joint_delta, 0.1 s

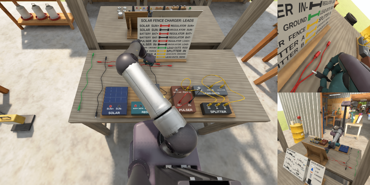R joints -36 77 -44 57 8 63 101, 669 64 894, -1 0 -100, 8 -100 0, 0, tips 18 36 105, 19 57 108, 7 45 62, -10 41 57, -22 41 51. Torso joints 775. Base. Head 0 62. Camera 8 155 1642, 47 0 -88, 0 -100 0

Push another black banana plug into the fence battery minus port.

R475468496567497472495500t503521486i505478483m500500500r500502499l501499500 B500500500
